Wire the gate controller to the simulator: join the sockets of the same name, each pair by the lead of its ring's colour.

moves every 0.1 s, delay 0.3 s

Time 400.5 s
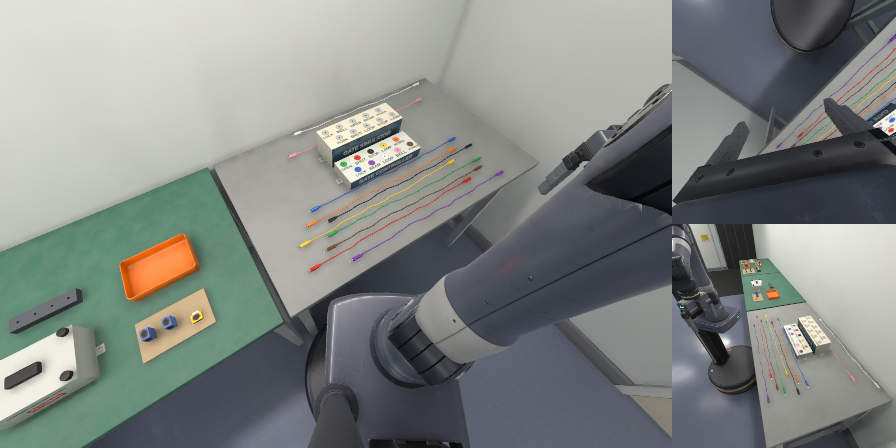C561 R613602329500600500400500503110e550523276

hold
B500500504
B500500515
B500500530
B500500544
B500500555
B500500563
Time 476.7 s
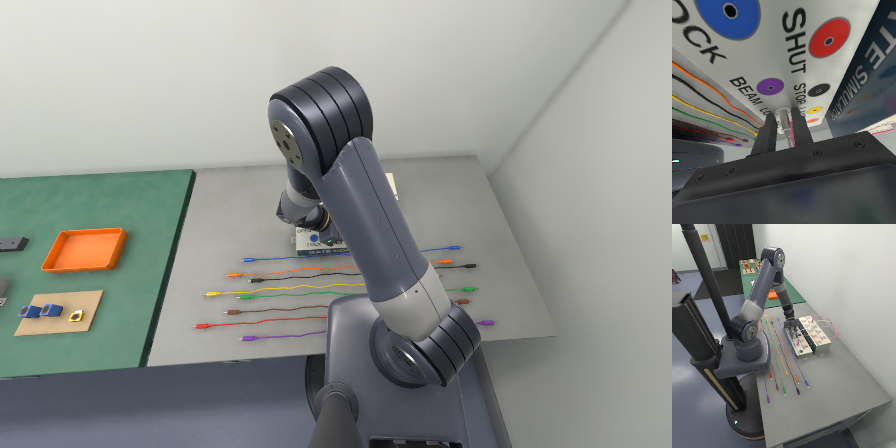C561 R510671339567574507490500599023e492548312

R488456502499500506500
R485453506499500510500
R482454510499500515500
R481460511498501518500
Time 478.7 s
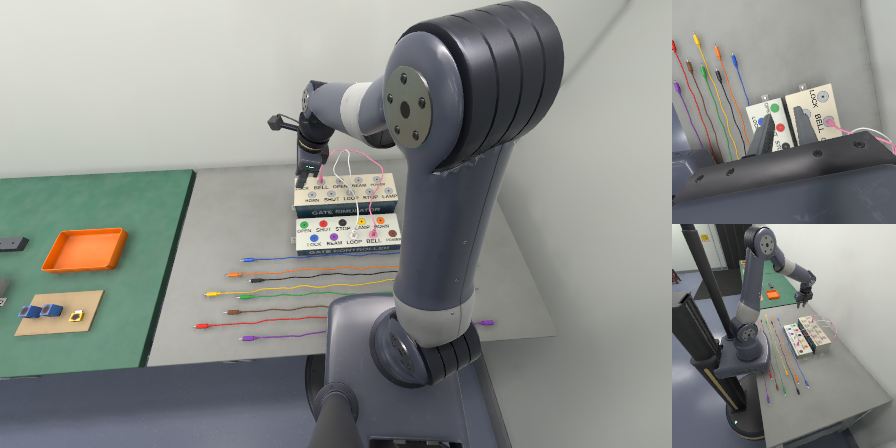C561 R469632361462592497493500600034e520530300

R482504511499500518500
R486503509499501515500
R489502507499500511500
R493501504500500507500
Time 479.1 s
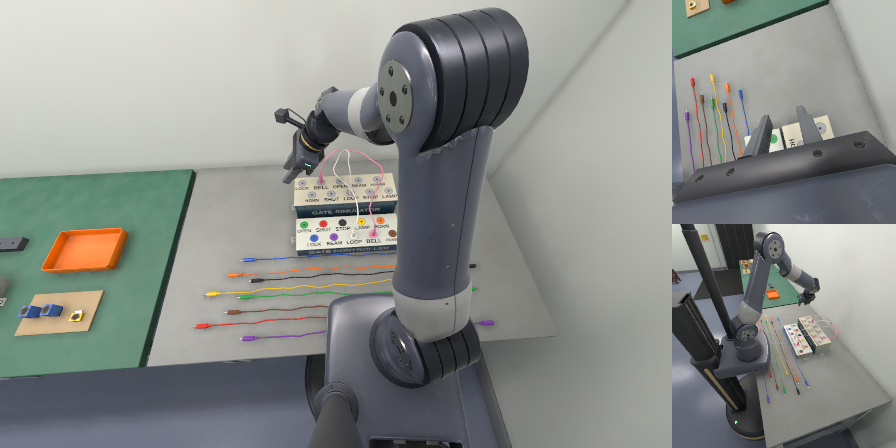C561 R460634366438578496493500600037e519534308

R497501502500500504503
R499500500500500502500
R500499500500500502500
R500499499
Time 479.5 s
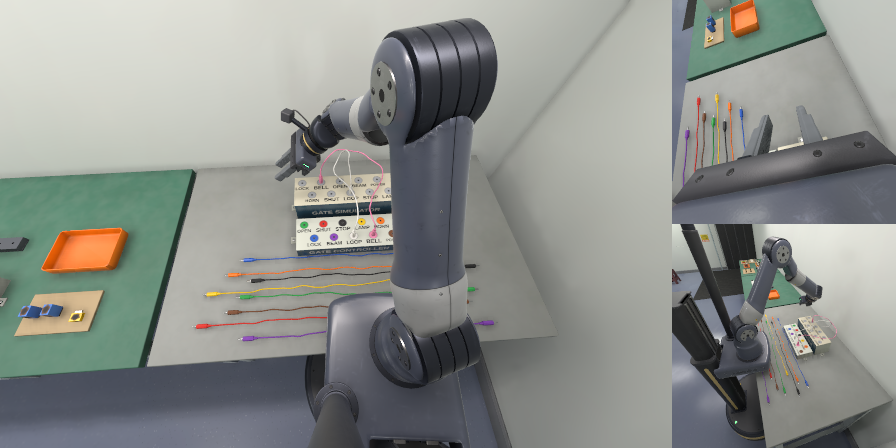C561 R456635369427569496494500600037e518537312

hold
hold
hold
hold
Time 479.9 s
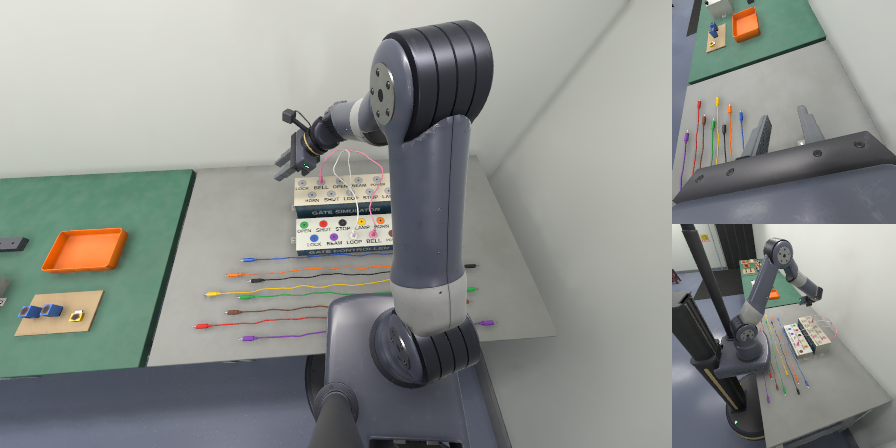C561 R455635370426567495494500600040e518538313

hold
B497501500
B487505500
B474511500
B461516500
B452520500
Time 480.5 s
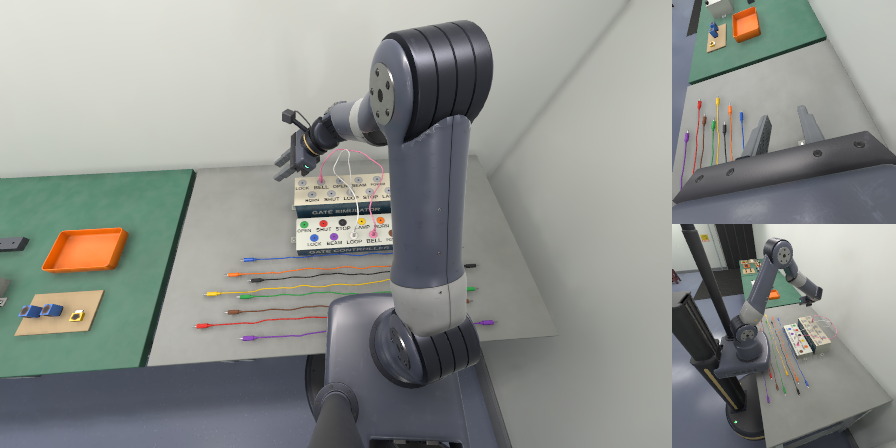C561 R455635369426567495494500600040e518538312

B448522500
B446522500
B449521500
B454519500
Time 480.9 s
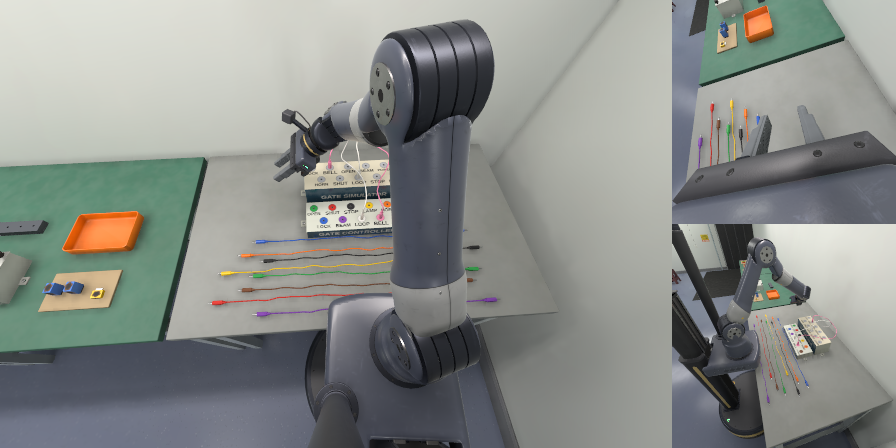C561 R455635369426567495494500600040e518537313

B464515500
B477509500
B490504500
hold
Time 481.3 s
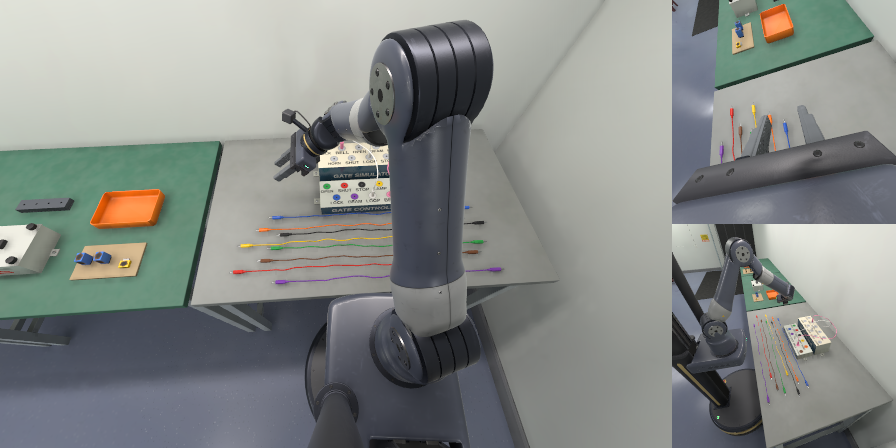C561 R455635370426567496494500600040e519537314

hold
hold
hold
hold
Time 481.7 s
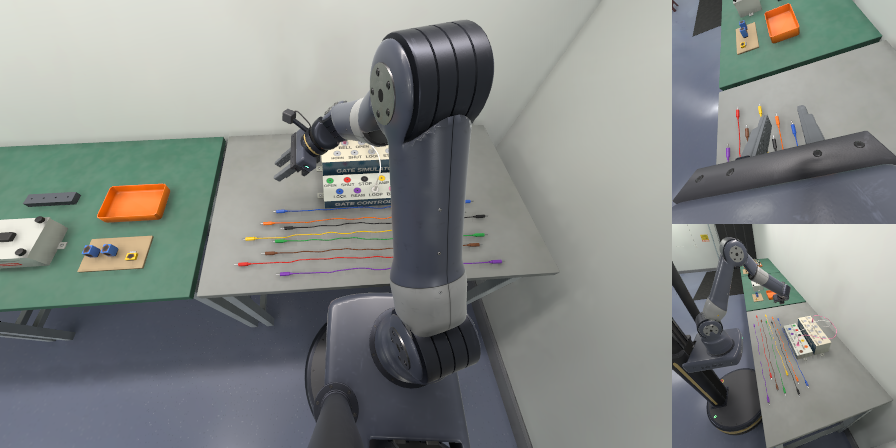C561 R455635370426567496494500600040e518537313

hold
R502513499500500500497
R502527499500500500491
R502540499
R503547499500500500496
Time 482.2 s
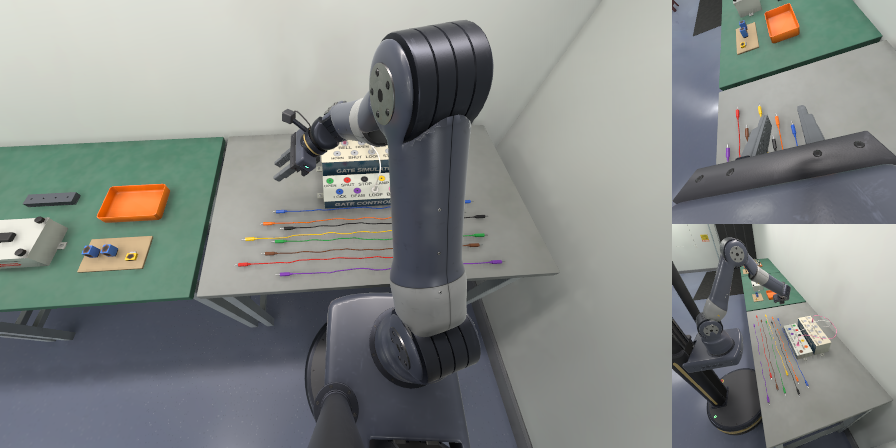C561 R455637370426567495494500600037e518538315

R503550498
R502548498
R500538499
R499529499
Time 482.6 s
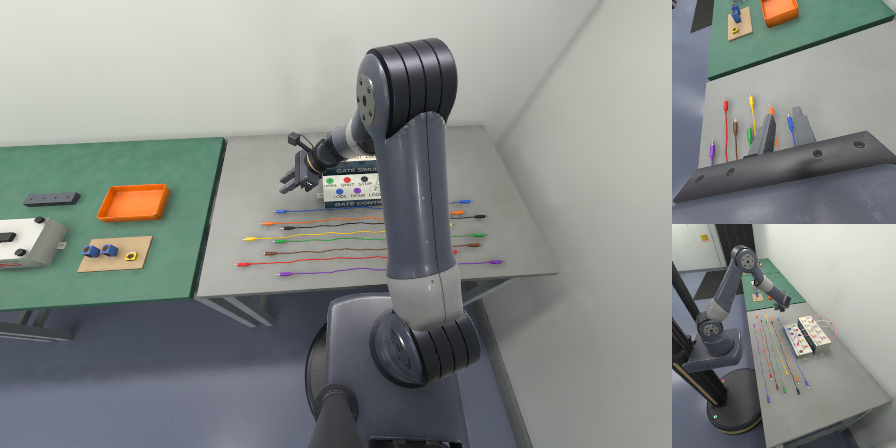C561 R456657369426567495494500600027e515548325

R499518499
R499510499
R499504499
R500502499
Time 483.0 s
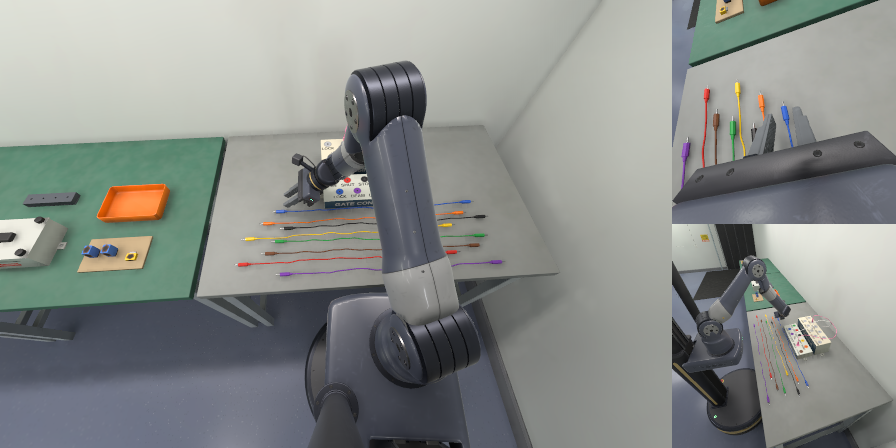C561 R455671369426567495494500600027e512557333

hold
hold
hold
R494507498500500500493
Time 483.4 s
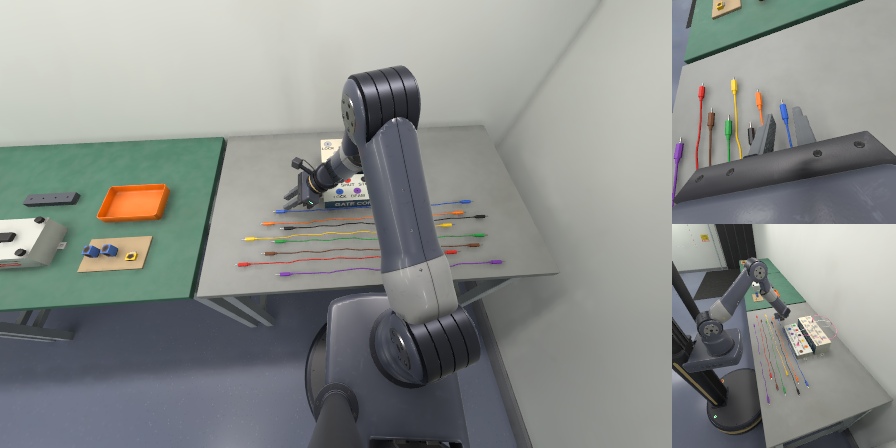C561 R455673369426567495494500600027e511558333

R488515496
R487519495
R489518496
R493514498
R496511499
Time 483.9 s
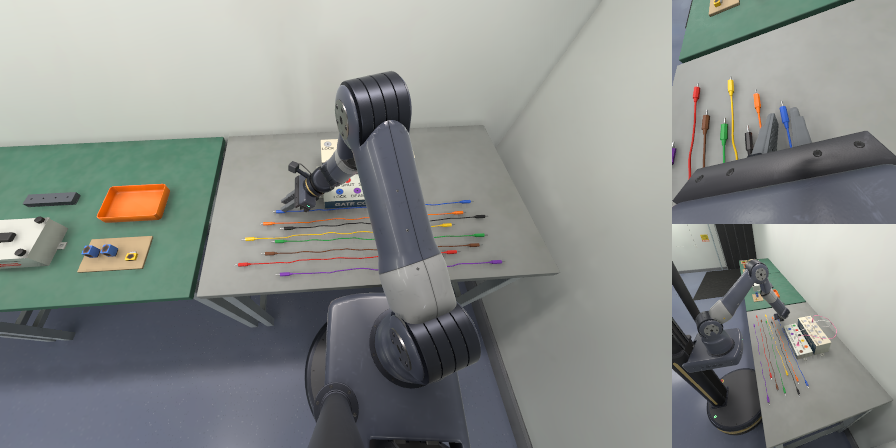C561 R452677368426567495494500600020e509561334

hold
hold
R500503499501501500480
hold
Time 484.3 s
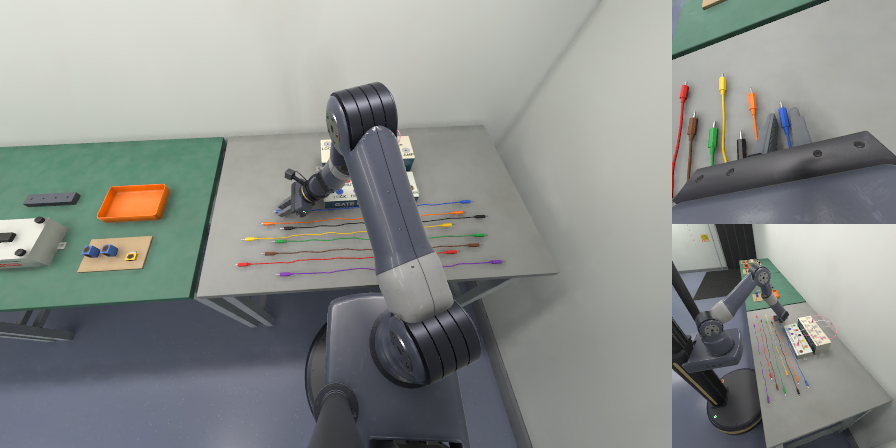C561 R448683367426567495494500600020e505567337

R500503499500500499500
R500503503
hold
hold
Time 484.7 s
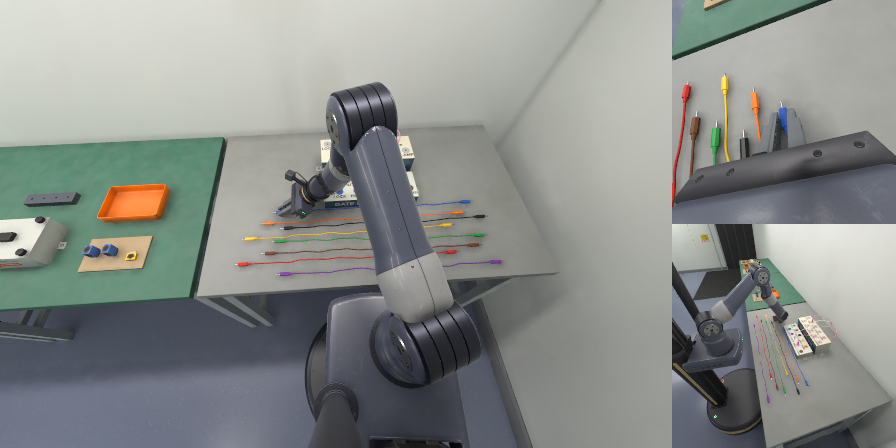C561 R449683367426567495494501600010e505566337

hold
hold
R500489502
R502476502501501498500
R508468499501500493500
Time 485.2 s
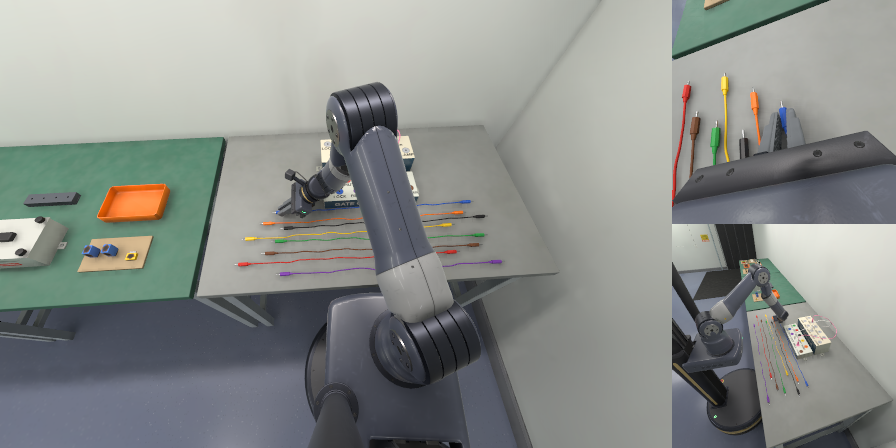C561 R449683367426567495493501600010e505566337

R516470498501499488500
R520476498501499484500
R522484499501500482500
R523487499501500481500
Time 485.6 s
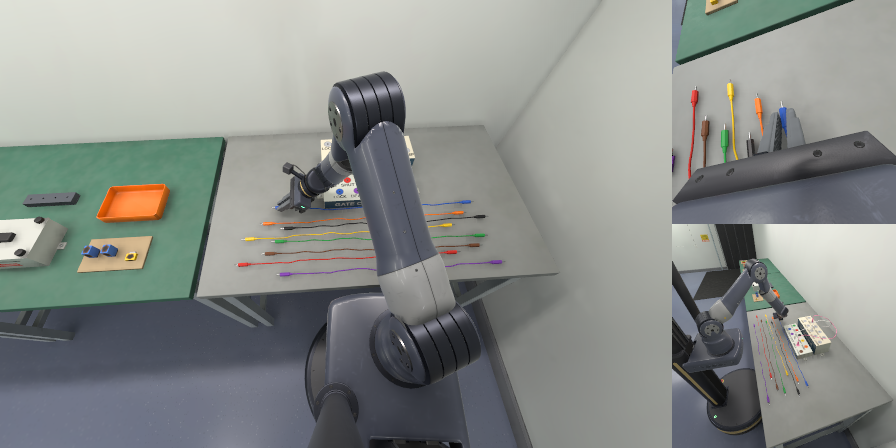C561 R451673367431572496494500600010e508555329

R523487499501499481500
R523486500501499481500
R523486501501500482500
R523486502502500481500
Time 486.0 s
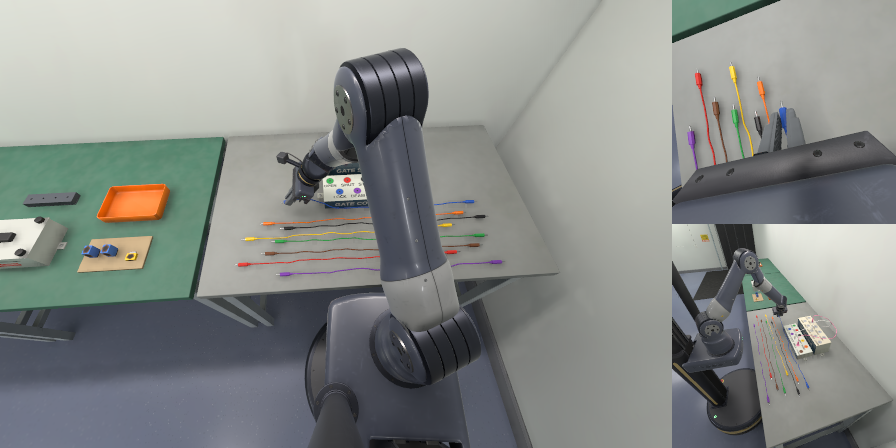C561 R459666367449586497493500600010e509547322

R523486501502499481500
R523485502501500481500
R523485503501500481500
R523484503502499481500
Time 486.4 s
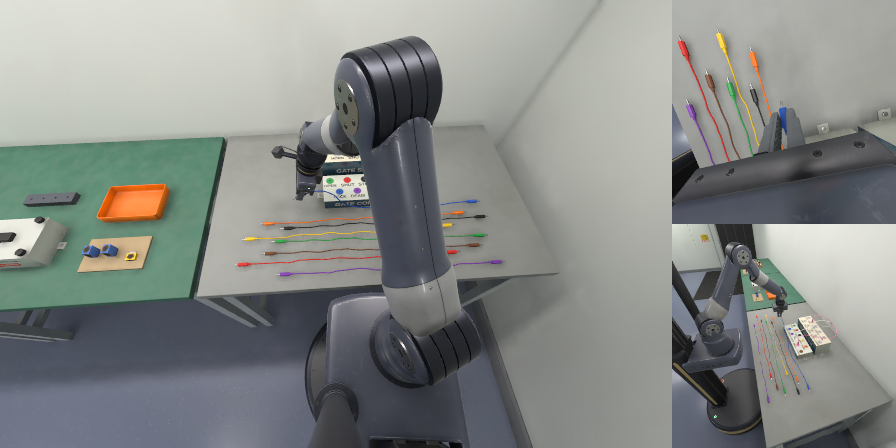C561 R468661368475597498492500600010e509542316

R523484503502499482500
R522484504502500481500
R522484505501500481500
R521484506501500482500
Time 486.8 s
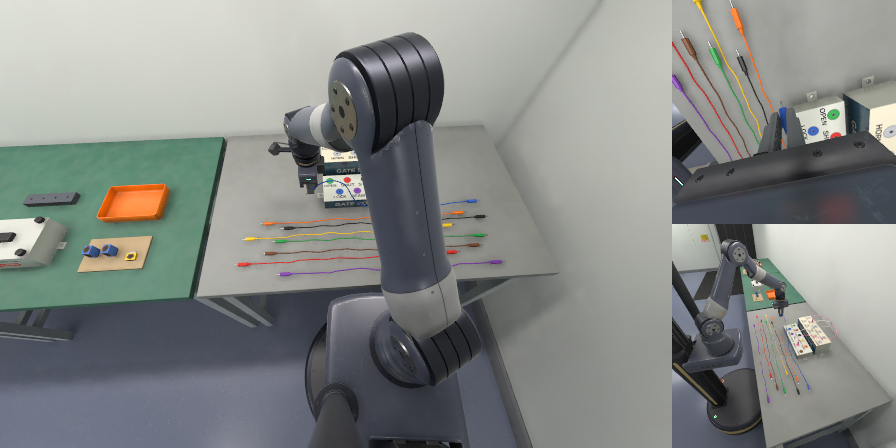C561 R479653369506600501491500600010e508540312

R521483507502500482500
R520482510502499481500
R519482512502499481500
R517484514502500482500
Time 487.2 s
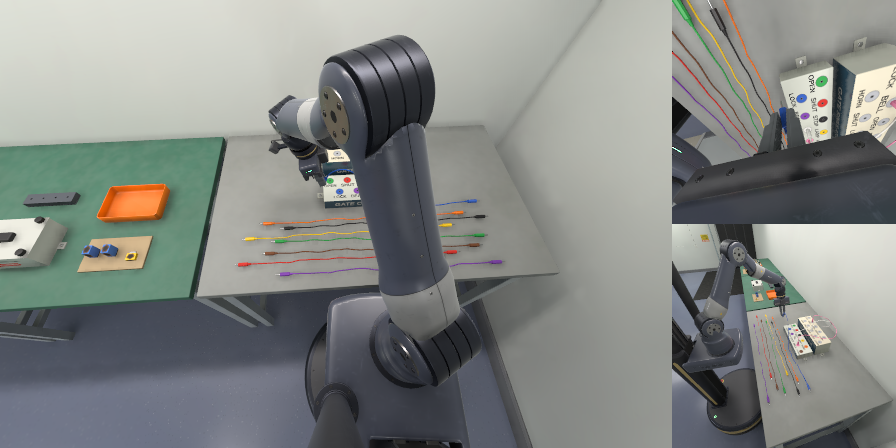C561 R488646372534594503491500600010e505541312

R516488516502500483500
R512508512501499487500
R507529507501499492500
R504540503
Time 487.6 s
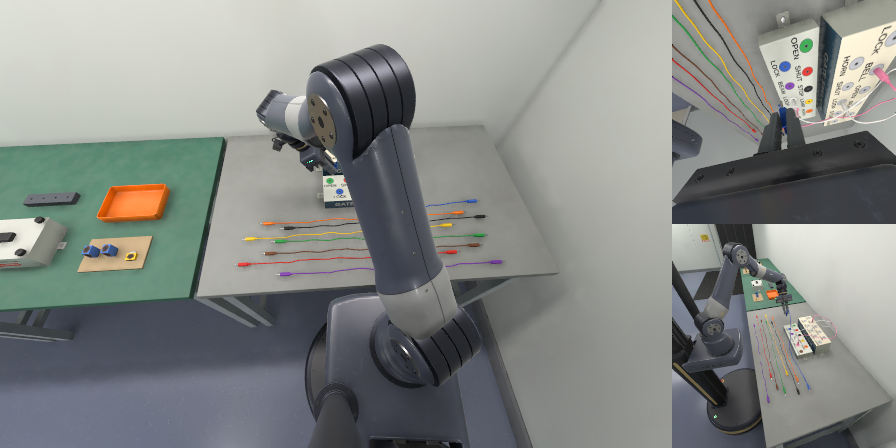C561 R496639378558581506490500600010e501546316

R501540500
R501534499500500500500
R501527499
R501517499
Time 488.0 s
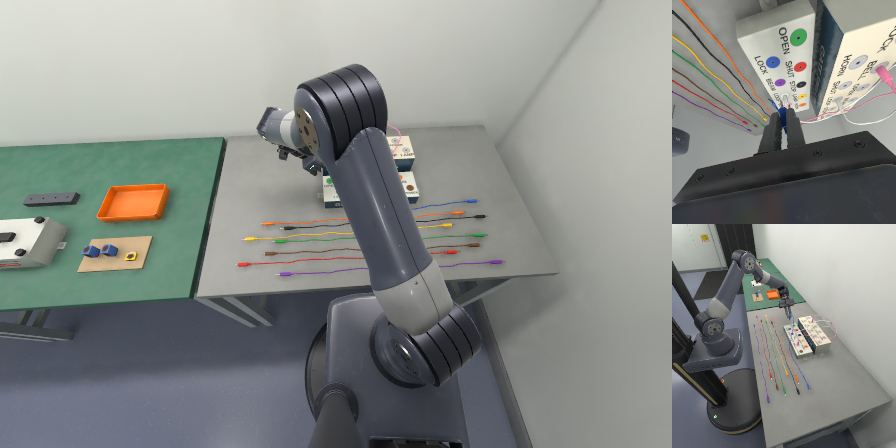C561 R499649381566574507489500599010e497553321

R501510499
R500504499
R500502499
hold
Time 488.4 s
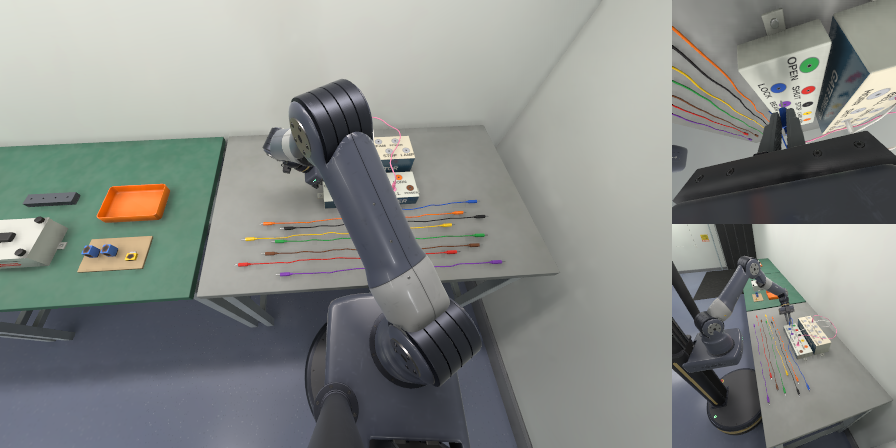C561 R499662381567574507489500599010e494560325

hold
hold
R501505499
R501511499
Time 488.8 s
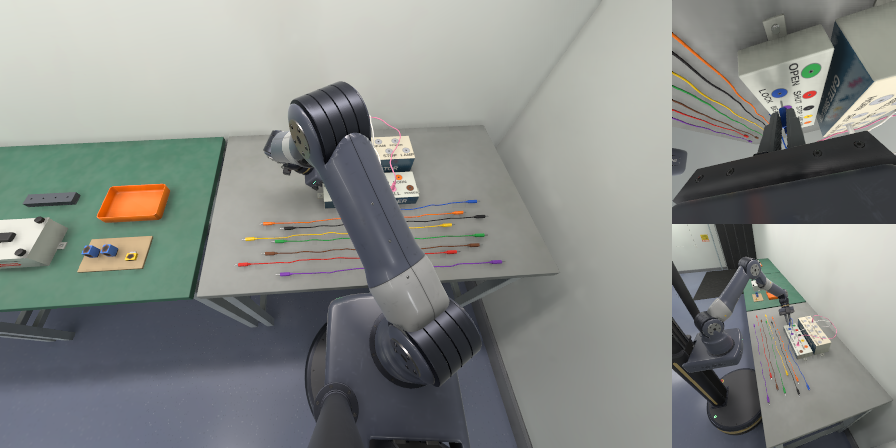C561 R499663381566574507489500599010e493560326

R501512500
R501509500
hold
hold
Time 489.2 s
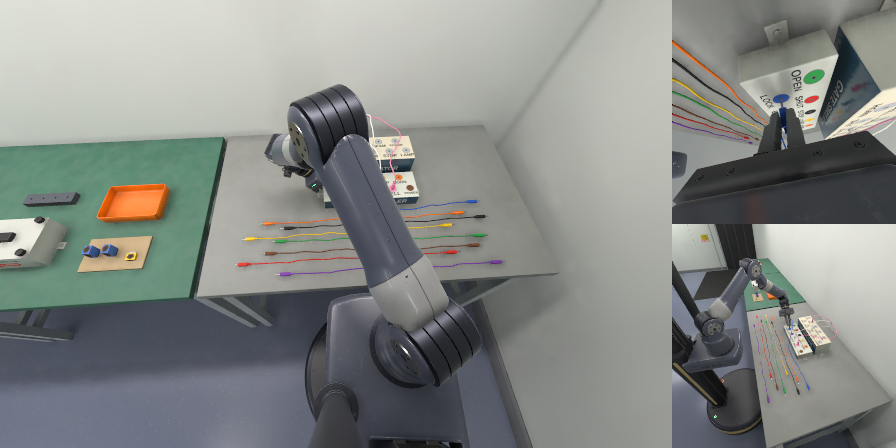C561 R499667381567574507489500599010e493563327

hold
hold
R500505499
R500510499
R500512499
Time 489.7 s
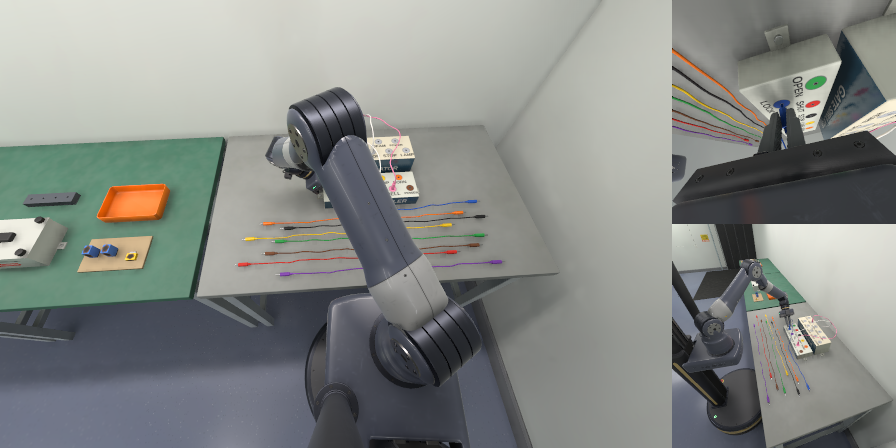C561 R499668381567574507489500599010e492563327

R500512499
R500511499
hold
R501508499
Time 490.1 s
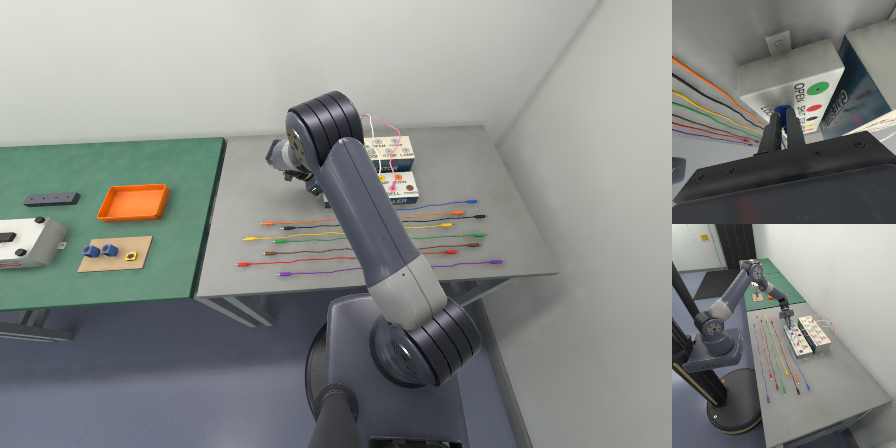C561 R498670382568573507489500599010e491566329

R501504499
R501501499
R501499499
R500498499
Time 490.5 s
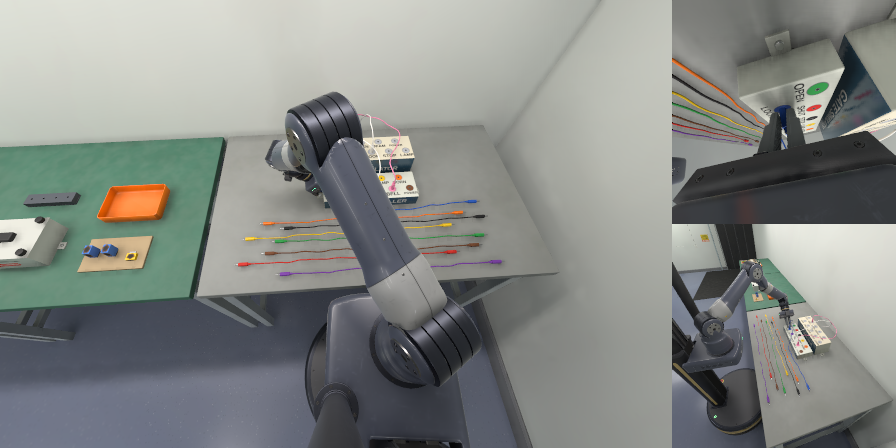C561 R498670382568573507489500599010e491566329

hold
hold
R500498499500500501513
hold
hold
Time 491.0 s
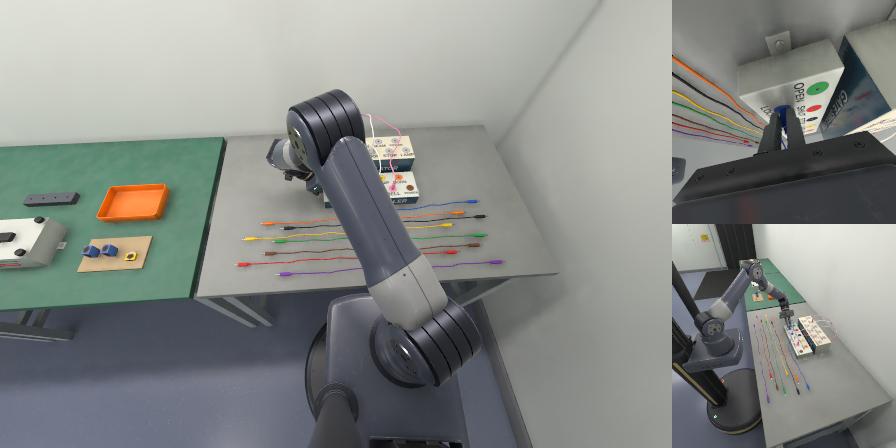C561 R499670381567574507489500599010e492564328

hold
R499492499
R496479498
R492471497500500502500
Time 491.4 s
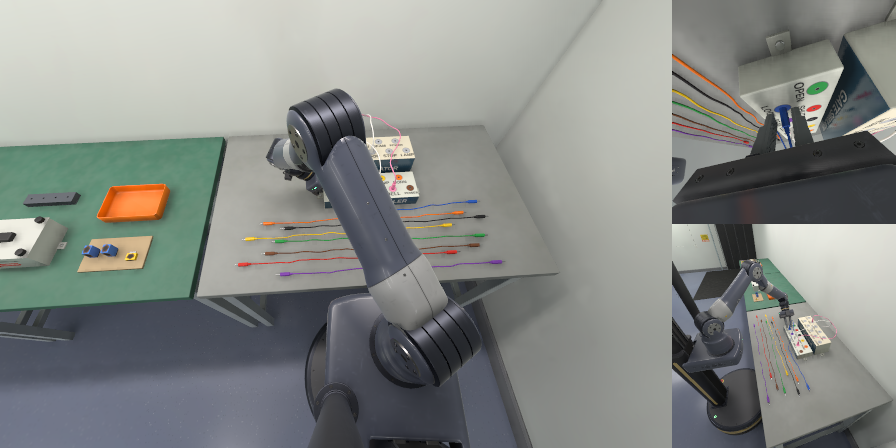C561 R499670381566575507489500599023e492564328

R489470494499500506500
R488479491499501511500
R488493489499501516500
R488504488498501518500
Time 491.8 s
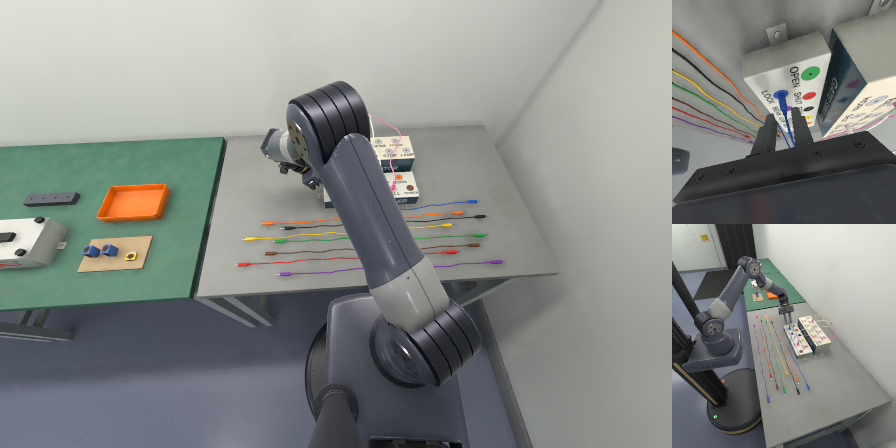C561 R495659380563577507489500599023e494557323

R488506487498500519500
R489506487498500519500
R489505487498501519500
R488505488498501519500
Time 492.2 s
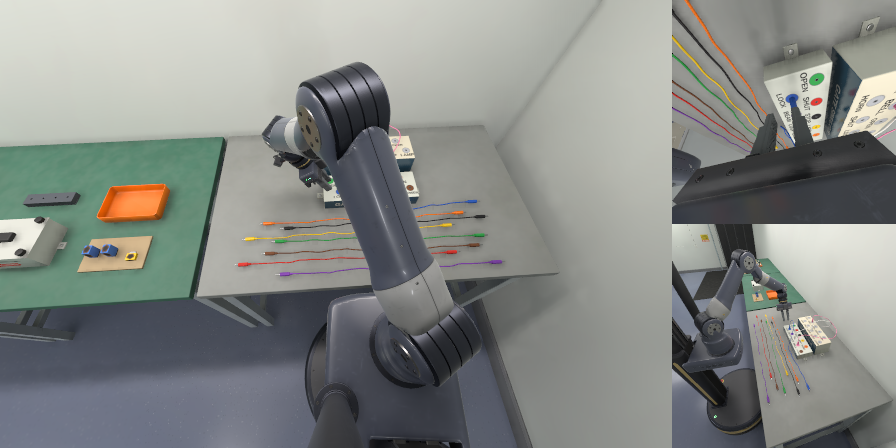C561 R489659375541591504490500600023e499549319

R488505488499501519500
R488505488499501519500
R488504488498500519500
R488504487498500519500
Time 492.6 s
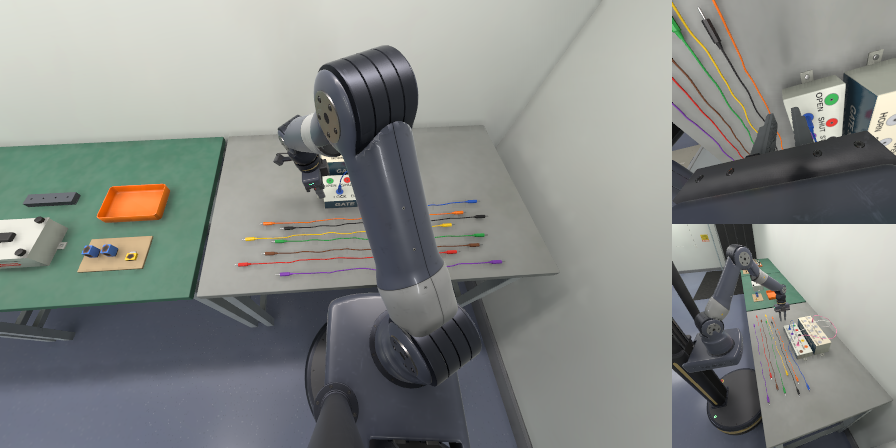C561 R484661371517598501491500600023e504545317

R488503487498501519500
R488503487499501519500
R488503488499500520500
R488502488499500520500
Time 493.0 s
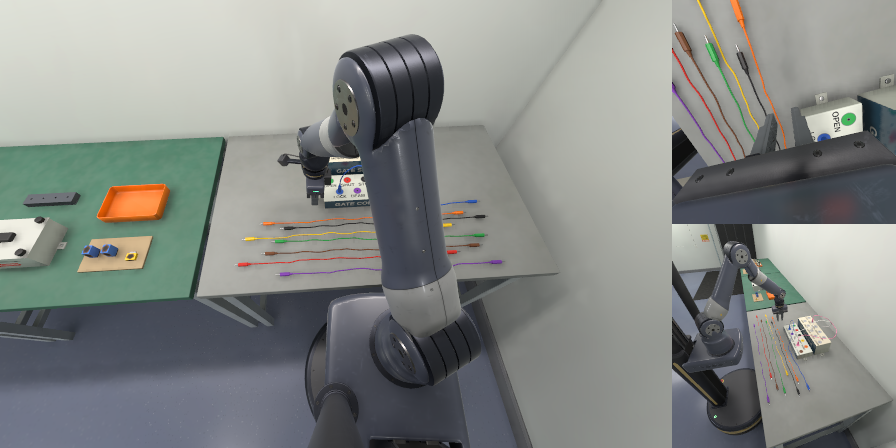C561 R478664365486599499493500600023e510541315

R488502488499501519500
R488502488498501519500
R488501488498500520500
R488501488499500520500
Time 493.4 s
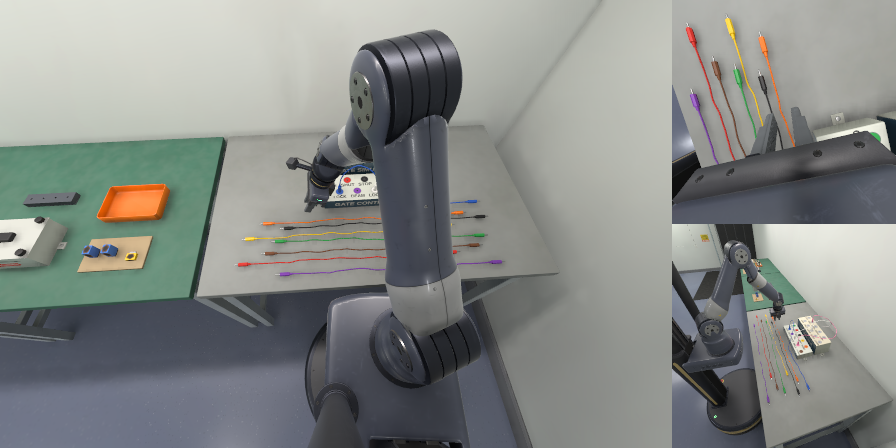C561 R472665360458591498494500600023e514541317

R488500488500501519500
R489504491500501516503
R491511494500500511500
R494515496500500507500
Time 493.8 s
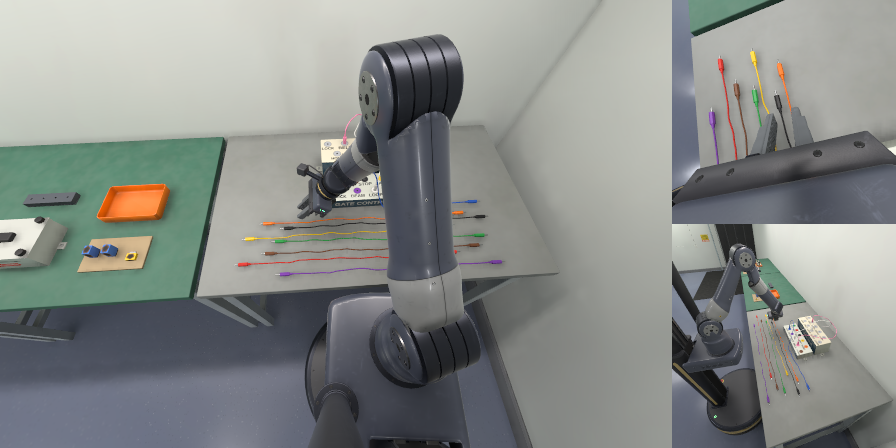C561 R468666355437577496495500600023e516544321

R496512498
R498507499
R500504499
R500502499
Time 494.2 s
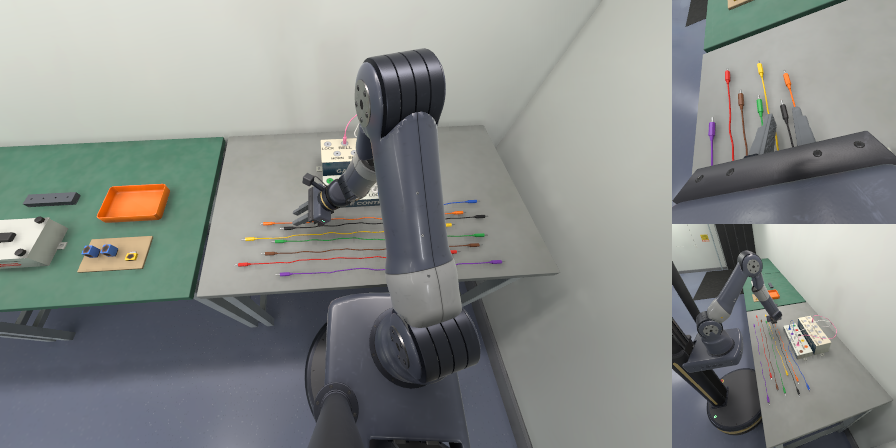C561 R464671353426567497496500600026e516550328

hold
hold
hold
R495507498500499500494
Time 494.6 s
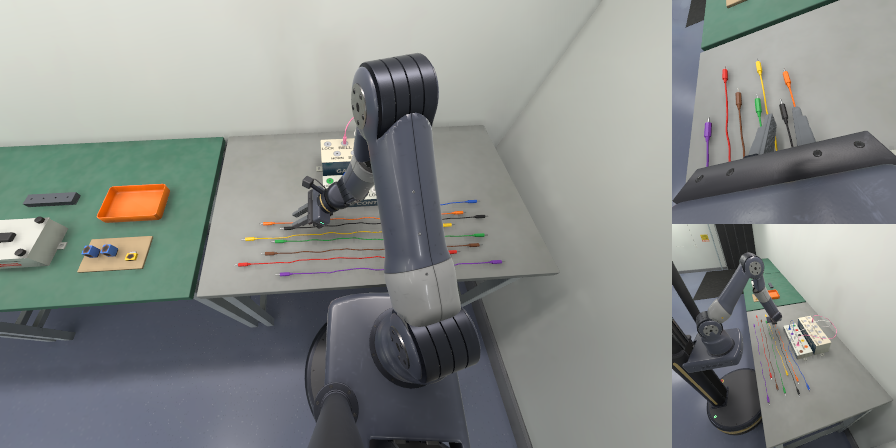C561 R463673353426567497495500600026e515552329

R488515496
R486518496500499500500
R488517497500499500500
R493515498
R497511499
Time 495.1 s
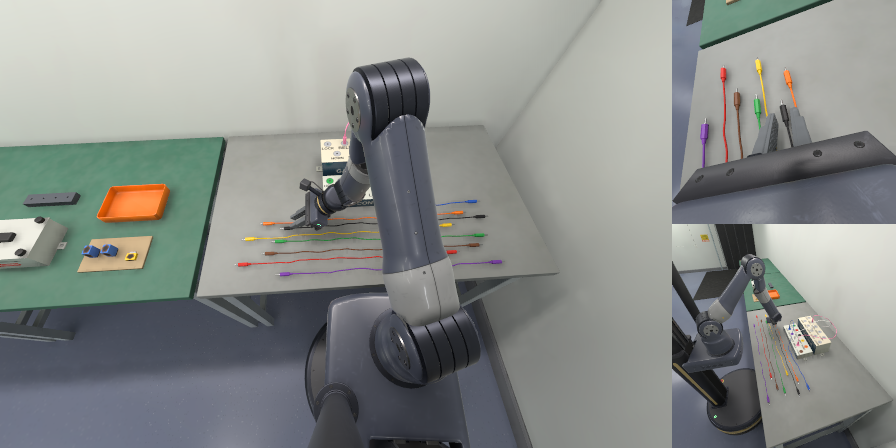C561 R460677352426567496494500600020e510557332

R499505499
R500504499500500500480
hold
hold
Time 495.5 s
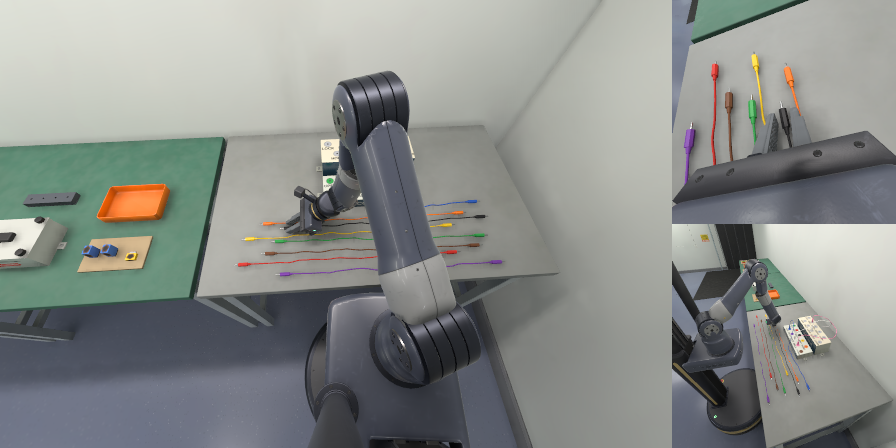C561 R457682351426567495493500600020e508561334

hold
hold
hold
R501489501
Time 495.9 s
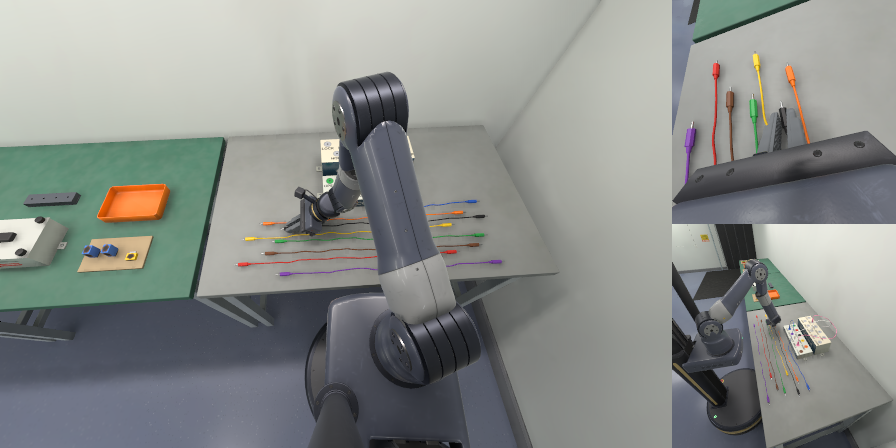C561 R457683351426567495493500600011e508561334

R504474502500500498500
R517465502501497495500
R531465505501495490500
R540471508501493486500
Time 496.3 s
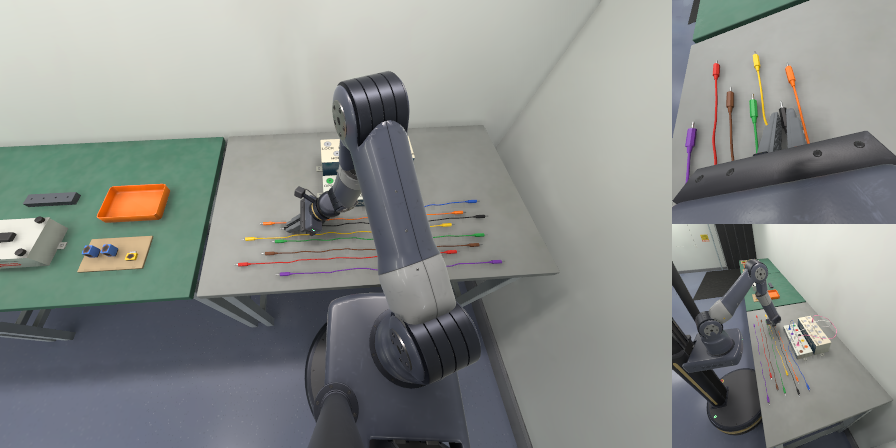C561 R457681351426567495493500600011e508560333

R544478511502492483500
R543481512503492482500
R540482513503493482500
R538484513504494482500
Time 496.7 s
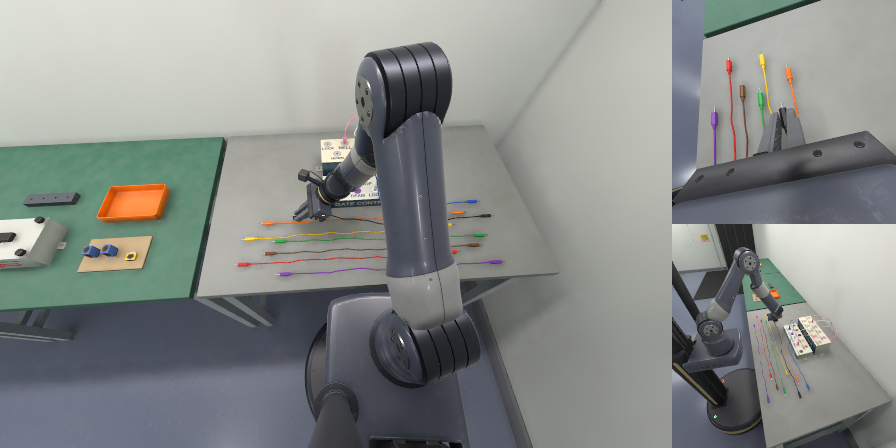C561 R468667354436576492487500599011e517546323

R536484514505494482500
R533485514505494481500
R530486514505494481500
R528486514506495482500
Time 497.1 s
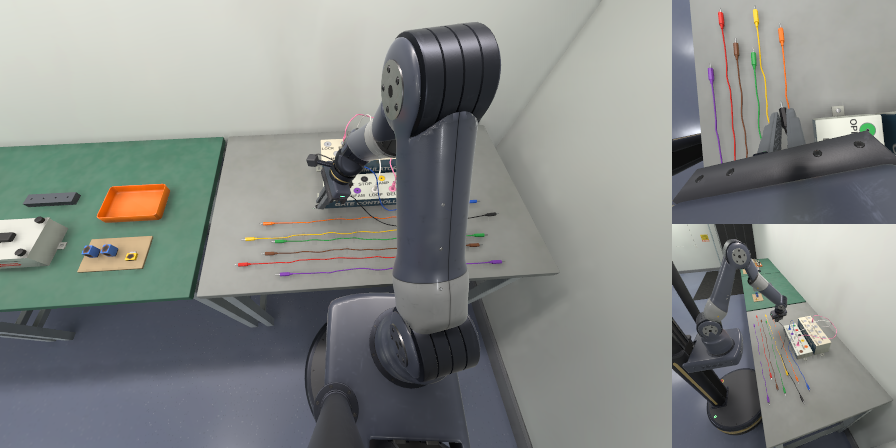C561 R487658360462592491475499597011e523537314

R526486513506495482500
R524487514506496482500
R523488514507496482500
R522487516507496482500
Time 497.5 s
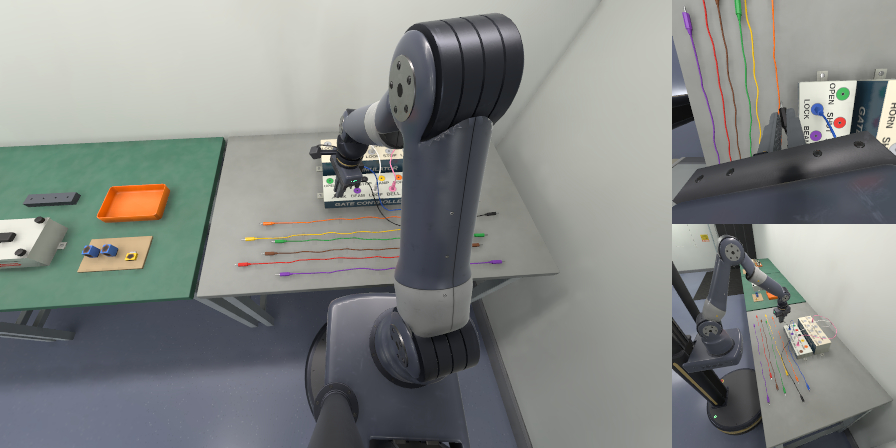C561 R500652367489599497467499594011e522534309

R521486517507496482500
R519487519508496482500
R516487520508496483500
R514486522508496483500
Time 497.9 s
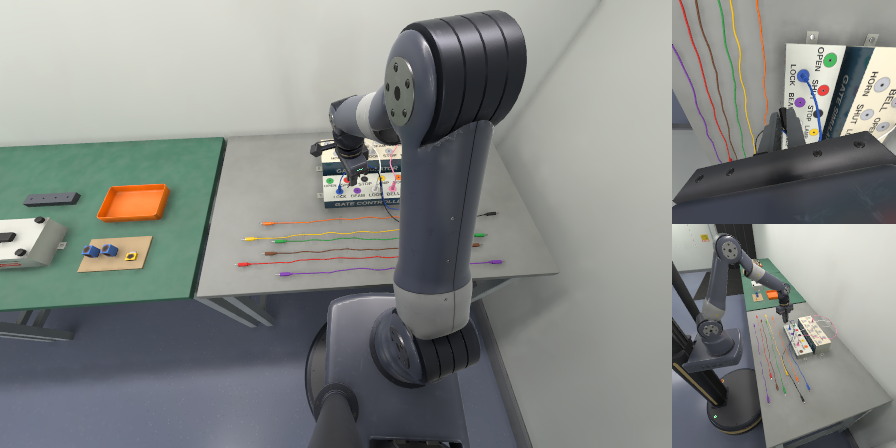C561 R510647374516599506461500592011e520534308

R512486524509496483500
R511487526509496483500
R509490525509496484500
R507507520507497487500
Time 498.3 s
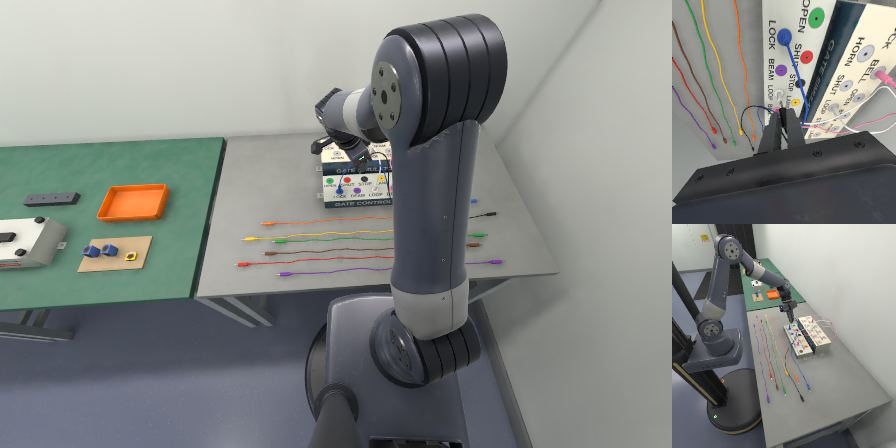C561 R516641383540590520455500589011e517536310

R505525513505498491500
R503537507503499495500
R501542502
R501538499
